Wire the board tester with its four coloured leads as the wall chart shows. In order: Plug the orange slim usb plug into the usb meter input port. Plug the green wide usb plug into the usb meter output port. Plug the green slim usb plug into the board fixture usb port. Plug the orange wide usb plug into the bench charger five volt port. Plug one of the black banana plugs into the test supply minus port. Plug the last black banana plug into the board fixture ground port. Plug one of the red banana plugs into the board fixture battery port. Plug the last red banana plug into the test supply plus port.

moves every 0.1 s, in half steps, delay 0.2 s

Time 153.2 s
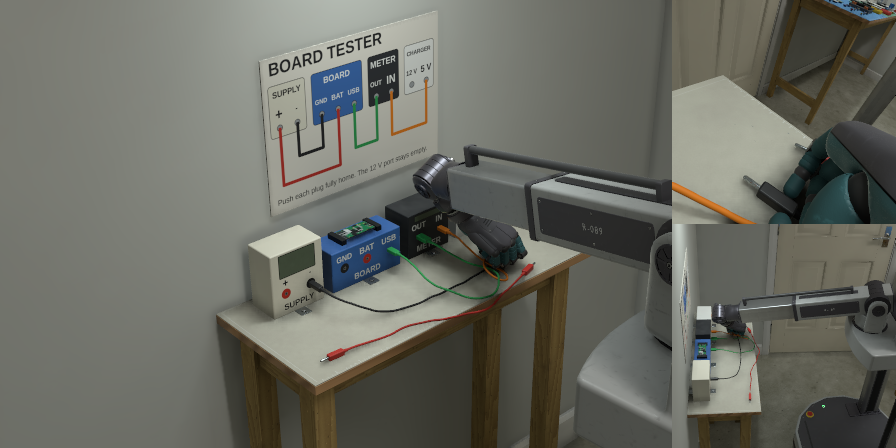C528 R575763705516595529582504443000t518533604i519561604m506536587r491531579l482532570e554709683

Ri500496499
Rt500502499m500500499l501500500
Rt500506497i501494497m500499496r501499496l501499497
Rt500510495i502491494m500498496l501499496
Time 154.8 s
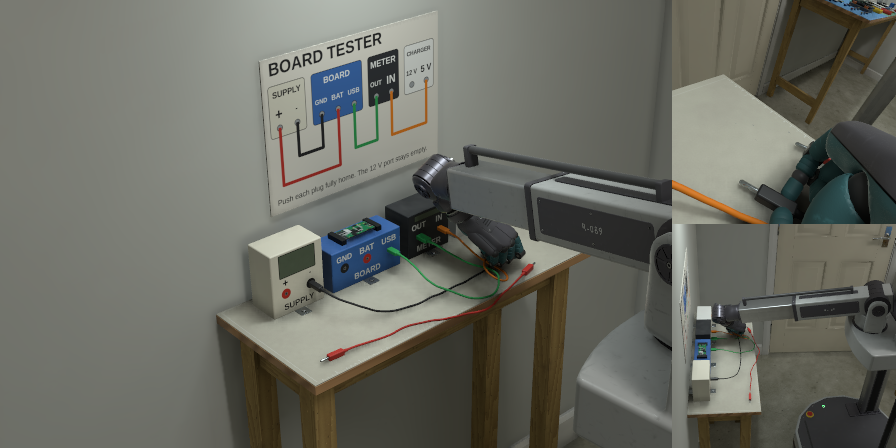C528 R575763705516595529582504443000t518537604i520557603m507531572r492528565l483531557e554710683

hold
R502496499
R504488499
R503484497
R504482493t500507496i501493496m500501499r500501498
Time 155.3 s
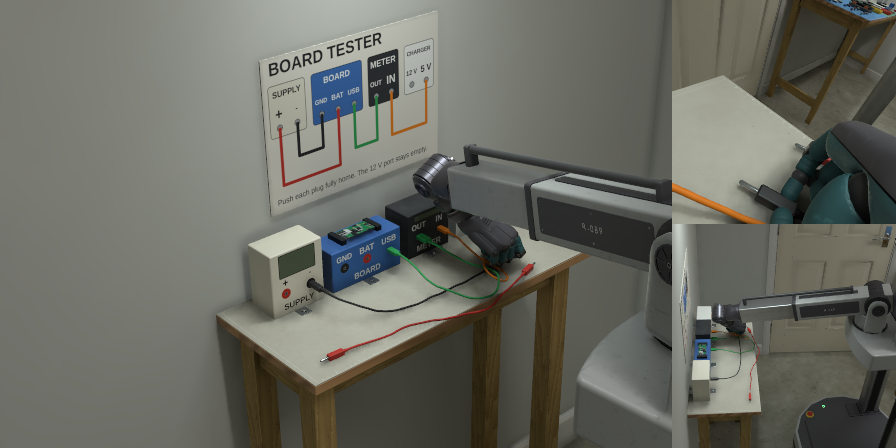C528 R575762705516595529582504443000t518537604i520557604m507532571r492528565l483531556e554709683

R508484483500498500500t500504497i500495497
R515486471i501495497m500501500l501500501
R518486460
R520484451499498498500m500500501l501500502
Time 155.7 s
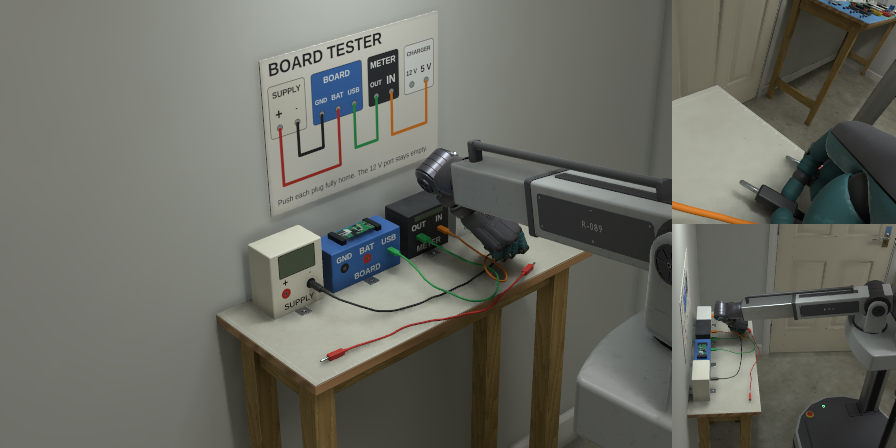C528 R577759702515595529583504444000t518537604i519558604m507533570r492529564l483531556e556705679

R520486443499496498500
R516488438500494500500
R513492432500492500500
R509494427498490501500t501505497i501493496
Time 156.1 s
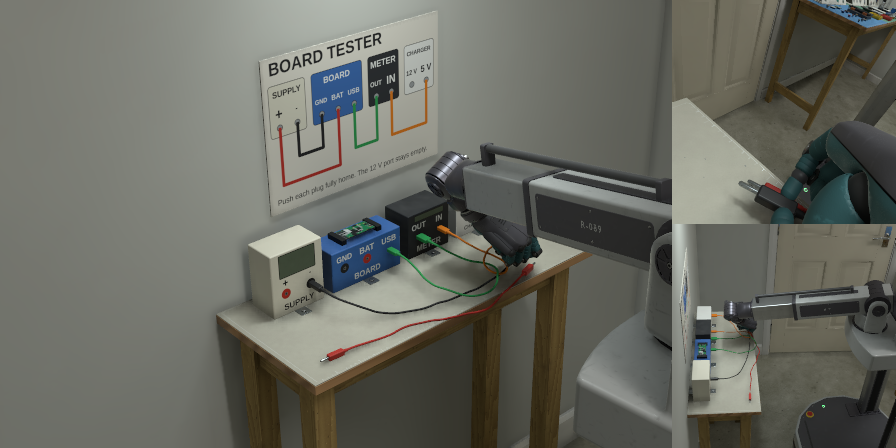C528 R581756690515594530584504446000t517537604i520558604m507533571r492529564l483531557e561703666

R504496424498490501500t501506497i501492496l500500501
R499496426500488500500t501507496i501491495
R491496428499488498500t501508495m500500499
R488496431498488499500t501509495i502490494l501500500
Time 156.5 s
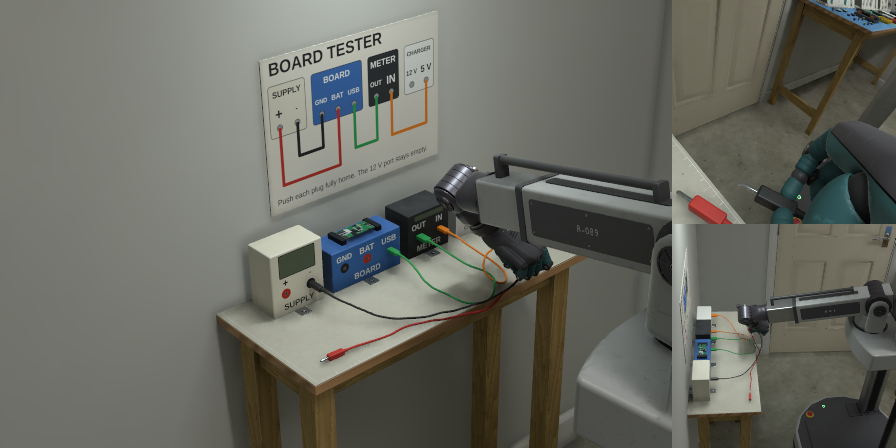C528 R582754674512594531588504453000t518537604i519557604m507533571r492529564l483531557e563701648

R488496441498490501500t501510494
R489496453498492501500
R493498473
Rt502509495i497492495
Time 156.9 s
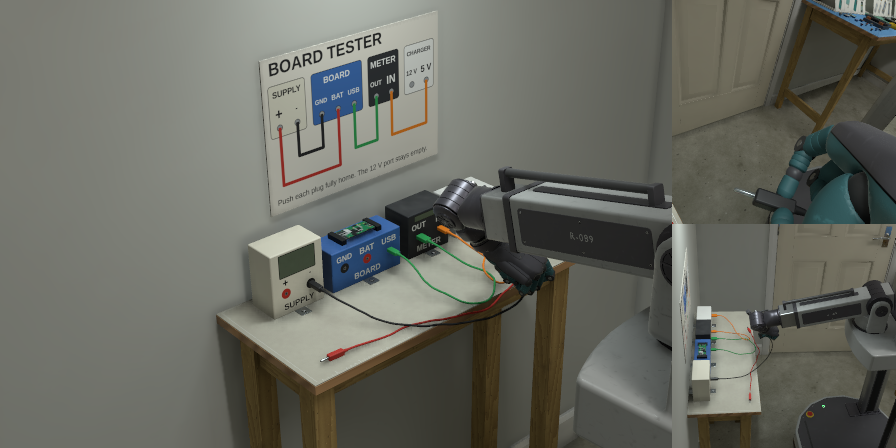C528 R580753661510594532592504460000t517537604i524557604m507533570r492529564l483531557e563700634

Rt502505497i497494497
Rt502504497i497495497
Rm500500501l501500501
hold
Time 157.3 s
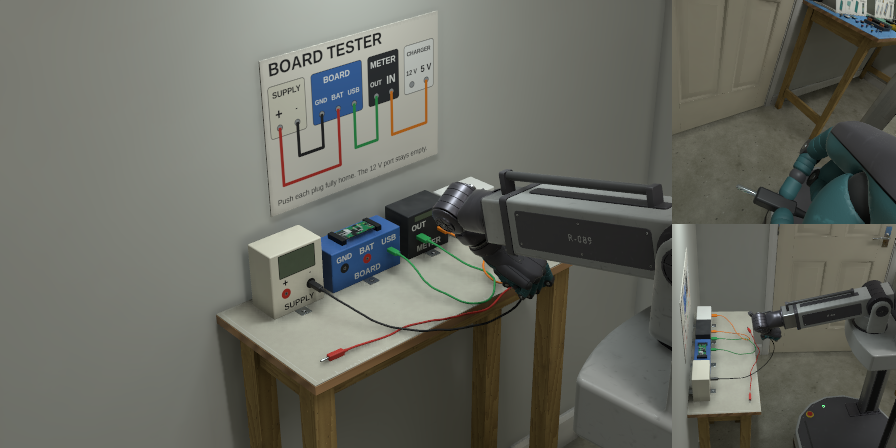C528 R579753660510594531592503460000t518537604i520557604m507533570r492529564l483531557e563700633

hold
hold
R477496500500490500500
R452488500500482500500
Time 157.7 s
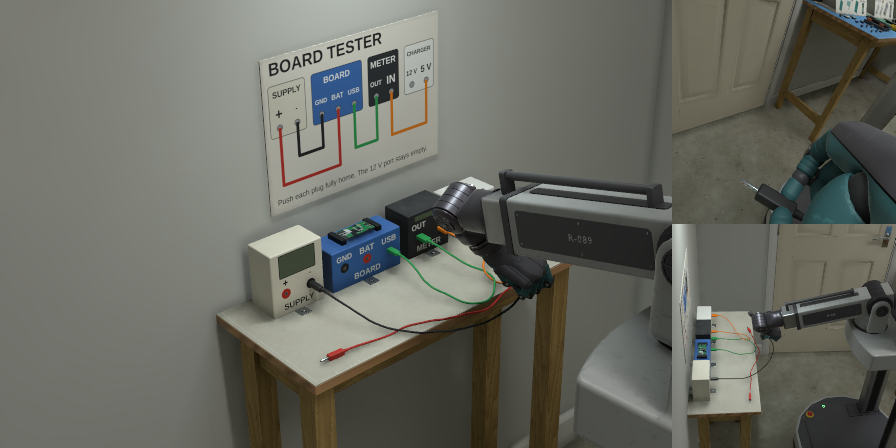C528 R579753660510595531592503460000t518537604i519558604m507533571r492529564l483531557e563700633

R432482500500474500500
R419480501500468500500
R412480503500464500500t500505497
R410482504501462502500t500506496i502493495
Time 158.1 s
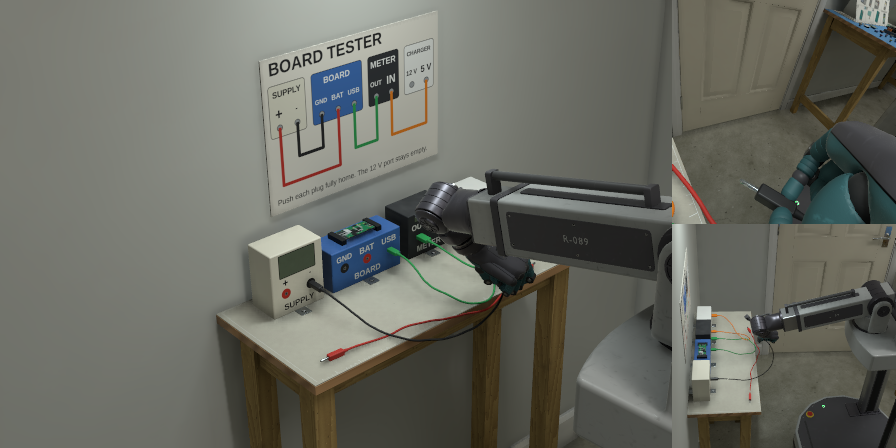C528 R566750659505594532597503477000t518537604i519558604m507533571r492529564l483531557e553697629

R412488505501462502500t500507496i502492495
R417492506500460500500t501508495i502491494
R419496507500460500500t501509495i501490494m500500499
R422500509501460502500t501510494
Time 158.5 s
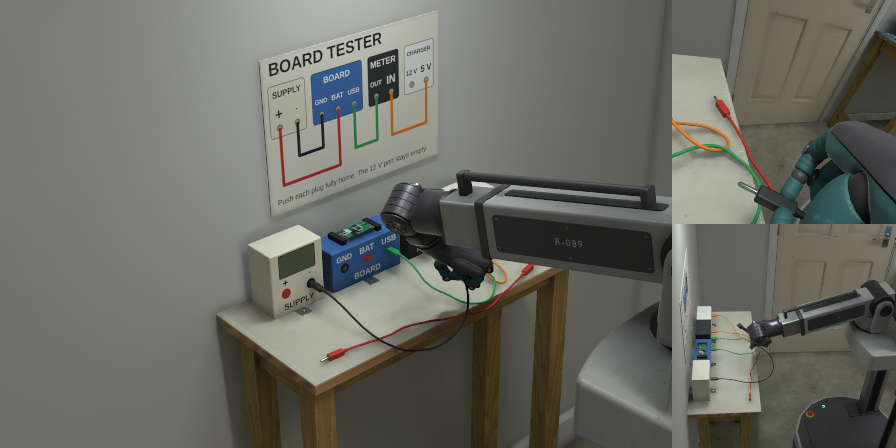C528 R547747660496595532600503505000t518537604i520557604m507533571r492529564l483531557e541695624

R424502510501460504500
R427504513501462504500i502490494
R429506515499462504500
R432508518500460506500
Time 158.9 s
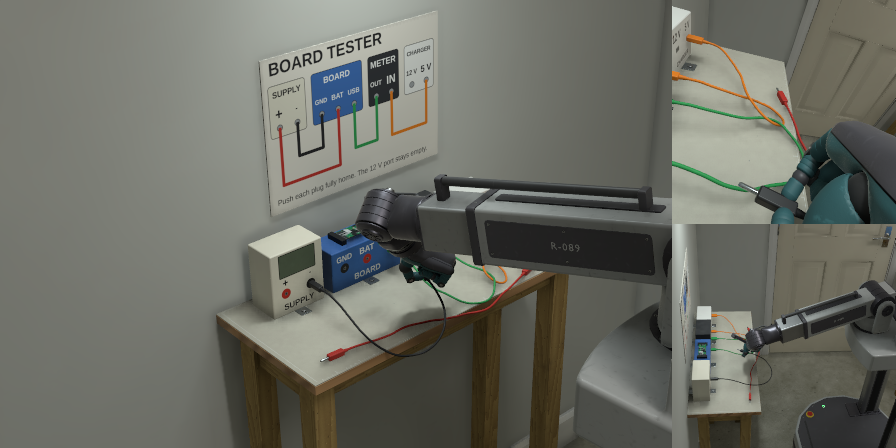C528 R531747662486594530595504532000t517537604i519557604m507533570r492529564l483531557e533695621

R437512521500462508500
R442514524500464508500
R447516527500468508500
R453518527500472508500
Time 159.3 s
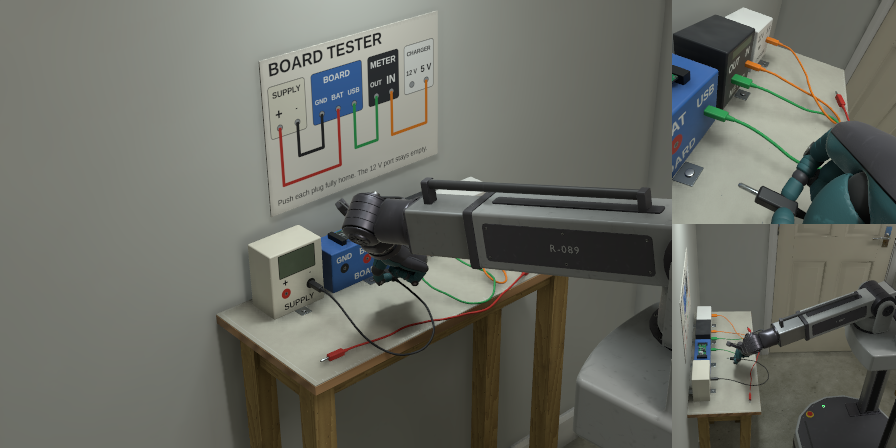C528 R516750665475594524582507557000t517537604i519557604m507533570r492529564l483531557e528696621

R464520528502482506500
R478518525501492504500
R490510515
Rt501507497i501492496
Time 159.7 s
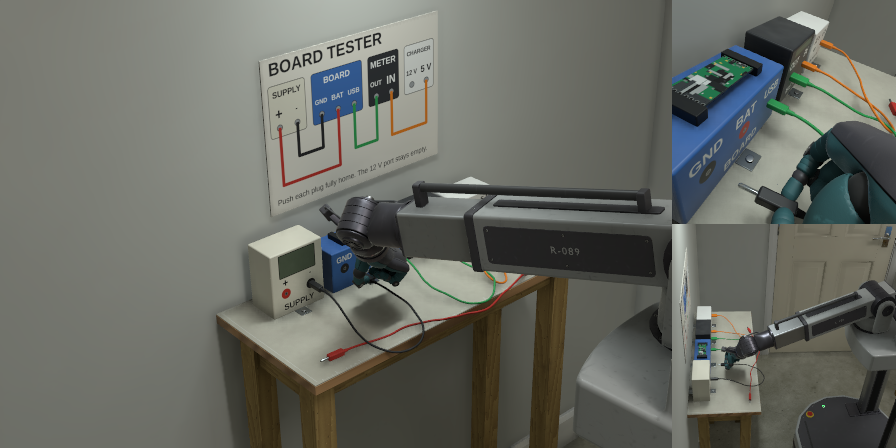C528 R508753670469593521573510567000t517537604i519557604m507533570r492529564l483531557e526700625

R501500502t501504498i501495497
Rm500500501
hold
R495500505498504499500i501494497
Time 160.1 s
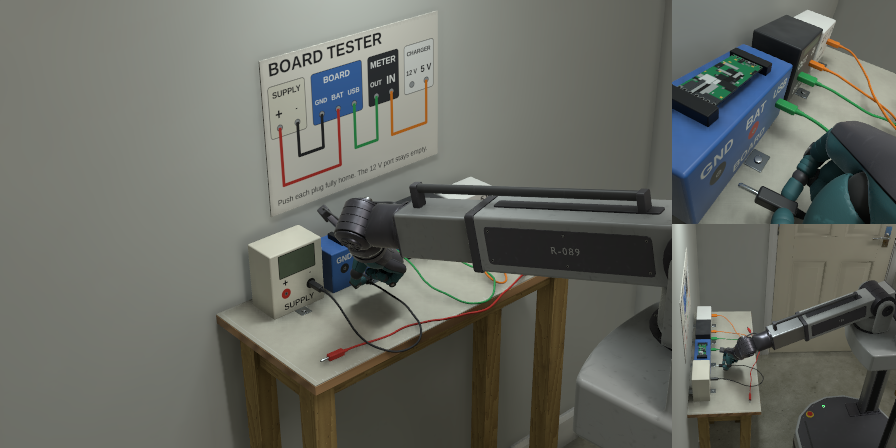C528 R507754671468593521573510568000t517537604i519558604m507533570r492529564l483531557e525700625

R492498508495508497500
R489498511493510496500
R489498513493510496500
R490500511495508495500
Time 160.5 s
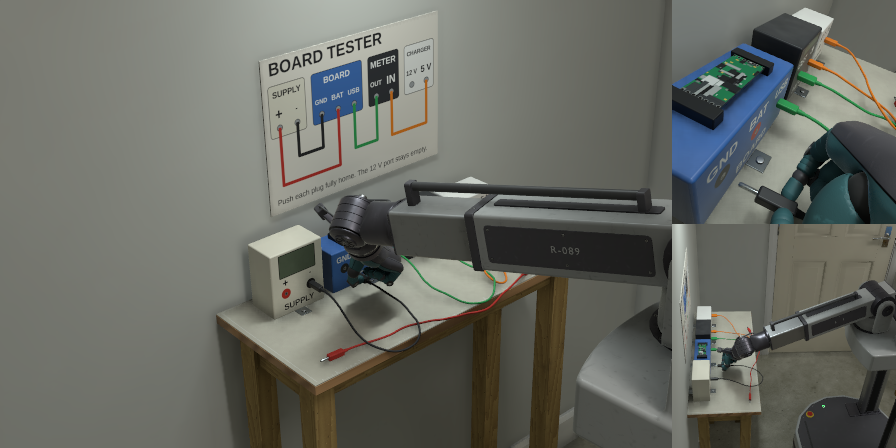C528 R506753672471594519576511564000t517537604i519558604m507533571r492529564l483531557e522699628

R492500510497506497500
R494500508
R494500510
R496500509
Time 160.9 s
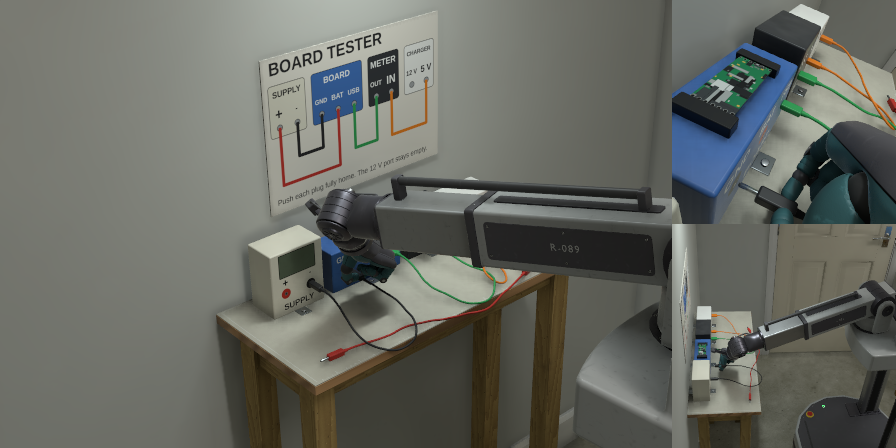C528 R504753674474595518579510560000t517537604i519558604m507533571r492529564l483531557e518699631

R496500507
R497500505
hold
Rt501505497i502493496
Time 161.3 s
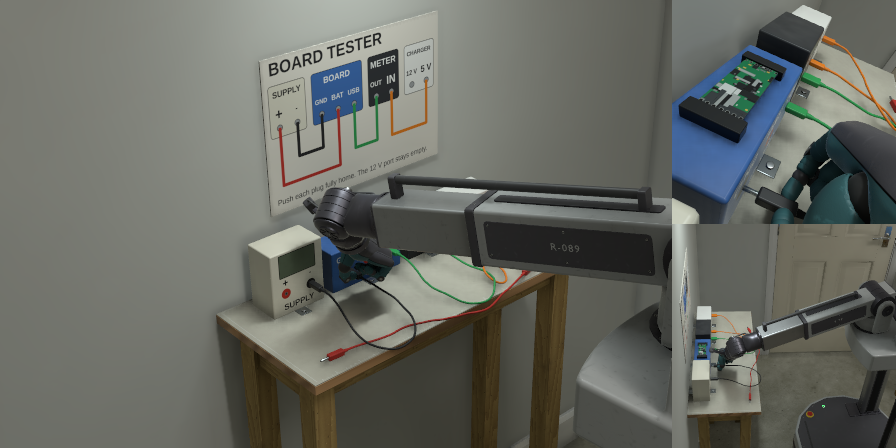C528 R503753675474595518579510560000t517537604i519558604m507533571r492529564l483531557e517699632

Rt501506496i502492495
Rt501509495i502490494
R497500505t502515490i502485489m500500502r499501500l500500502
R496500507t504522485i504479483m500500501
R492500510r500500499l501500501
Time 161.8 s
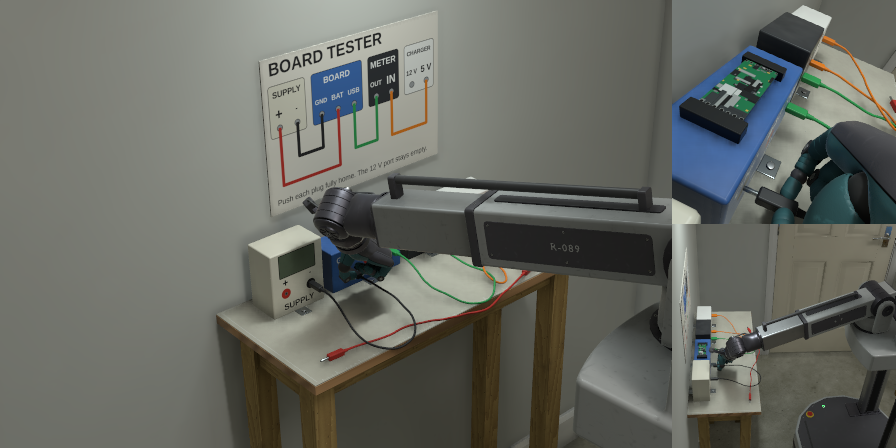C528 R503753675474595518579510560000t517537604i520557604m507533571r492529564l483531557e517699632

R490500511m500500499l501500500
R491502513t505522484
R492502510m500500498
R491502513
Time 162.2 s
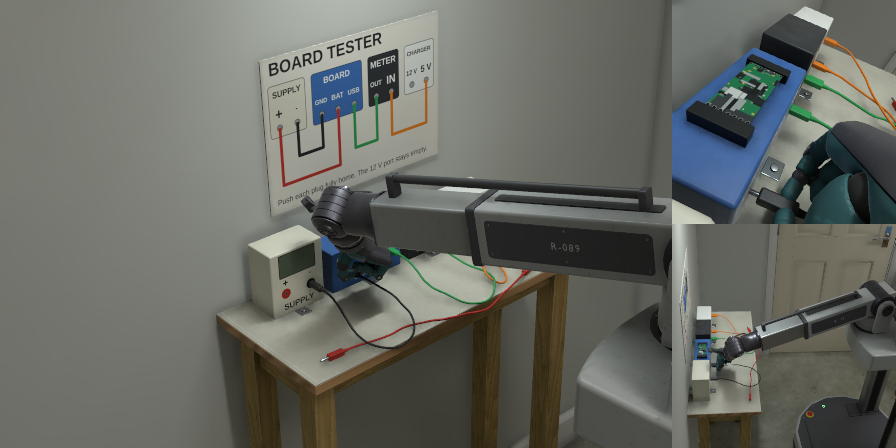C528 R502753676474595518579510560000t516537604i519557603m507533571r492529565l483531557e516699634

R489502513
hold
R492502510
hold
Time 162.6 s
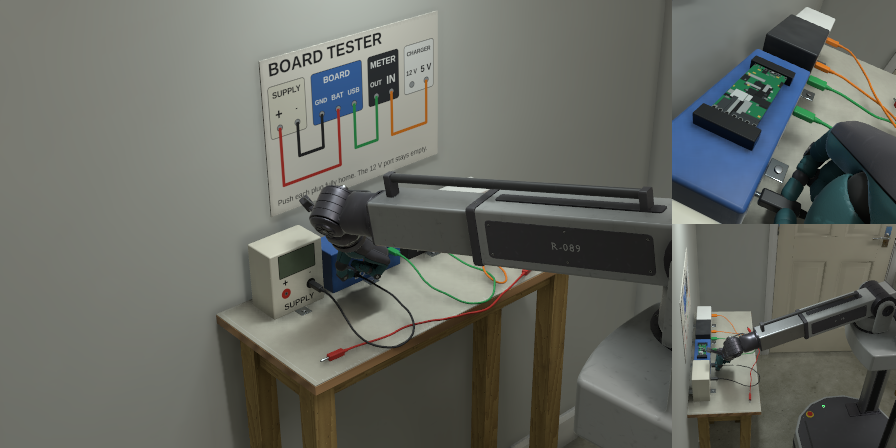C528 R502753677474595518579510560000t515538604i519557603m507533570r492529564l483531557e515699635

hold
R501502502t503512493i503489493
R503502497t499500500i500500499r500500501
R503502497t500499500i500501500r500500501
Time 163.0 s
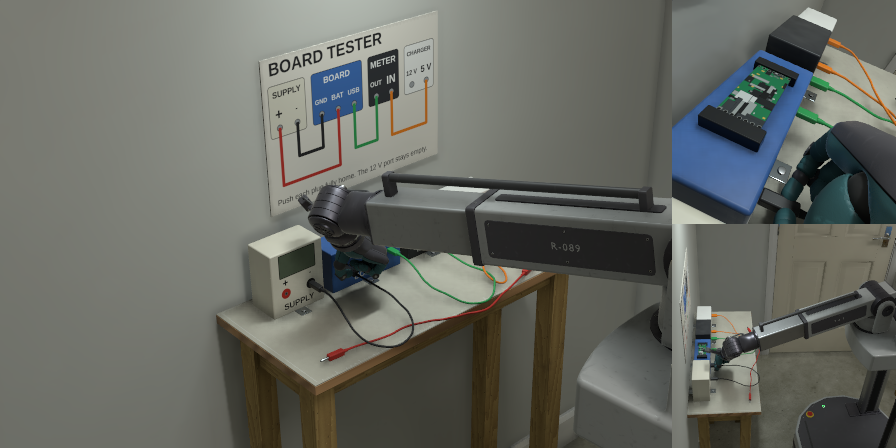C528 R501753677473595519579510560000t516537604i519557603m507533570r492529564l483531557e515699635

Rr500500499
Rt499499499i500501500r500500499
R504502499t499499500
R507502496t499495500i499503500
R512502491i500503501
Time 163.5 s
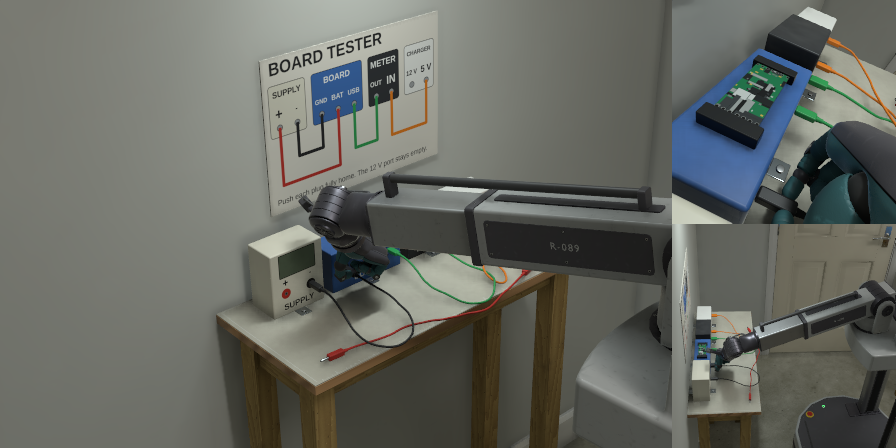C528 R502754677474595518579510560000t516535604i519559604m507533570r493529565l483531557e515699634

R513502488t500496499
R511502489t501500500i500502501m500501507r499501506l499501504
Rt502502500m500502509r499501507l500500505
R502500499m500502509r499501505l500501509
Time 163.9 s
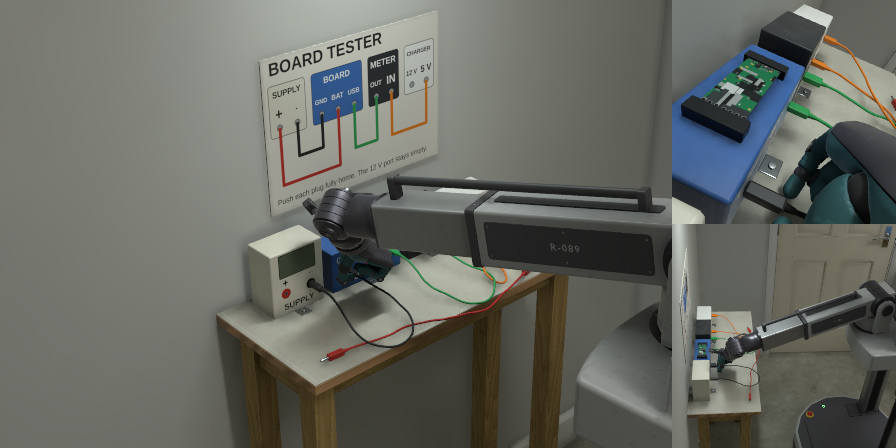C528 R504754674474595518579510560002t515531604i519562605m507533570r493529565l483531557e518699632

Rm499503509r499501507l500501507
Rm500502505r500500505
Rt501501500i500498500m500502507r500501505l500501506
R498500501t500505500i500495499
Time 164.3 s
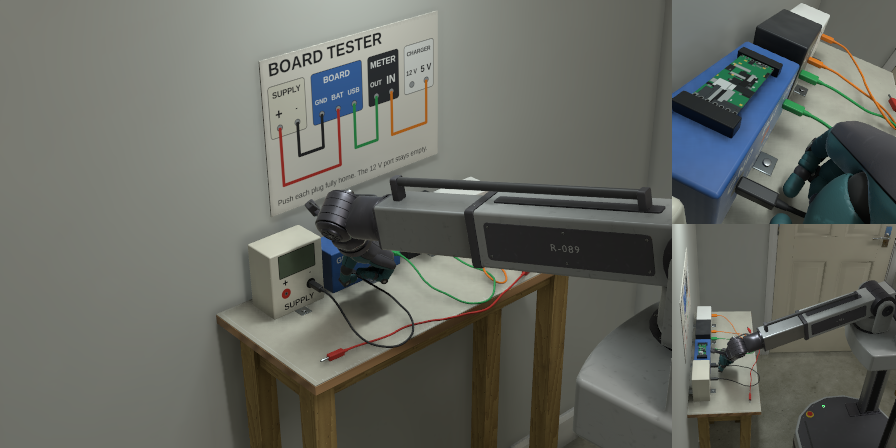C528 R504754674474595518579510560001t517533604i519563605m506535582r491530574l482531566e518699631

R498498501
R499498502i501495499
Ri501495499
Rt500501500i501495499
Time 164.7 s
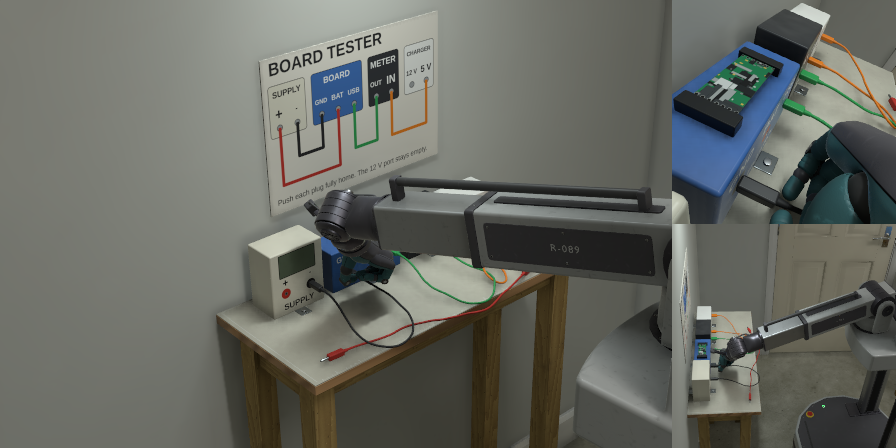C528 R504754674474595518579510560000t517537604i519559604m507536587r492531578l482532570e517699631

Rt500502500i500498499
Rt500500499i500498499
Rt501504497i501494496m500499497r500499497l500500498
R499502502t501507495i502491494m500498496r500499496l501499496
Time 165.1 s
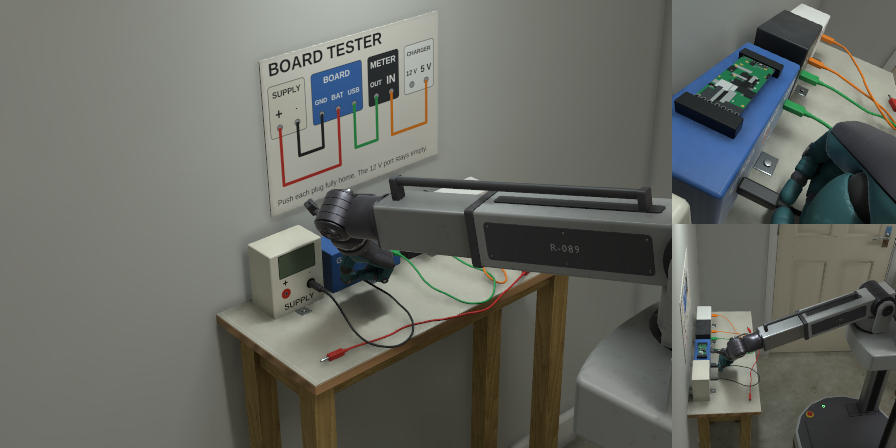C528 R504754674474595518579510560000t517538605i519556604m507537587r492531579l482532570e517699631

R497502505t501509495i502491494m500498496r500499496
R496500507m500498496r500499496l502499496
R494500508m500498496r500499496l502500496
R492502510m500498496r500499496l501500496
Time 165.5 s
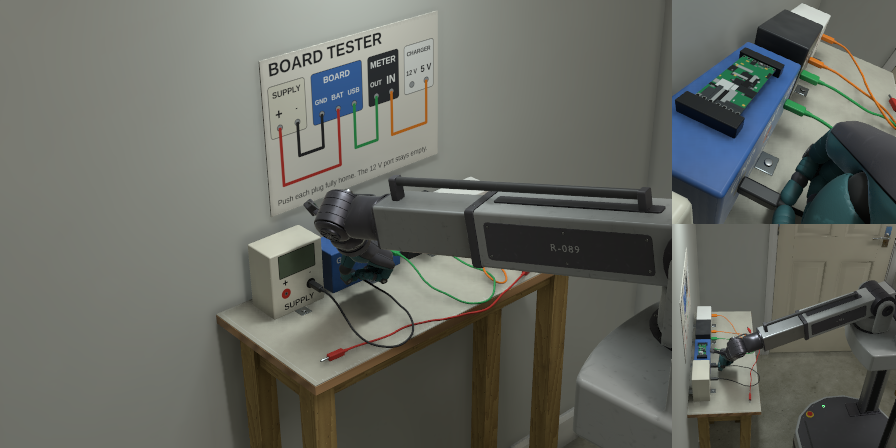C528 R504754674474595518579510560000t517539603i520554603m507535583r492530575l483531566e517699632

R490502511m500499496r500499496l501499496
Rm500499496r500499496l500499496
R490502511m500499496r500499496
Rm500499496r500499496
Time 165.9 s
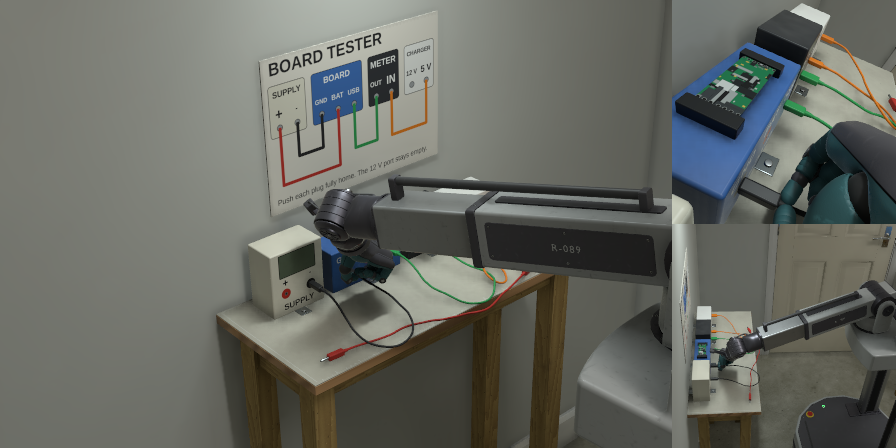C528 R504754674474595518580510560000t517539603i520554603m507533578r492529571l484530561e517700632

Rm500499496r500499496l500501499
hold
R494502508t501504498i501495497m500500502r500501500l500500502
R495502505t501498500i500503500m500502506r500500503l500500505
Rt501494501i499508502m499504513r499502508l499501510
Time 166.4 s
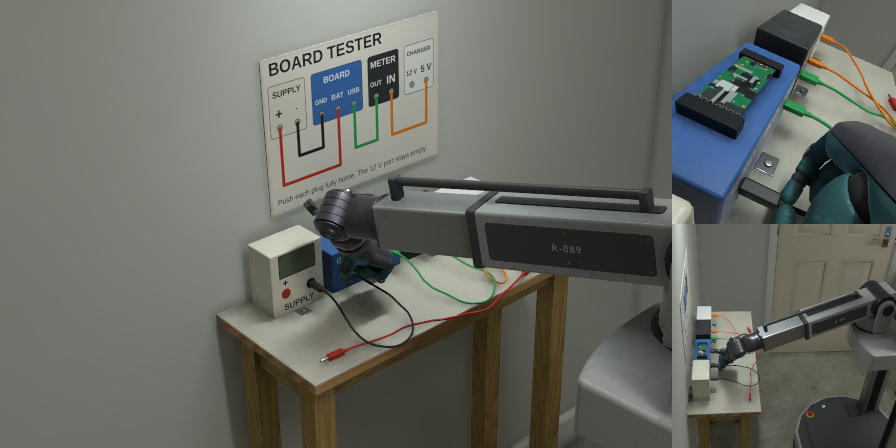C528 R504754674474595519580511560000t517539603i520554603m507532573r492528567l483531558e517700632

Rt501493502i499509503l499501507
R498500507t501493503i498508503
R501500502t501496501i499503501r500501503l500501502
R506500498t500499500m500501501l500501502
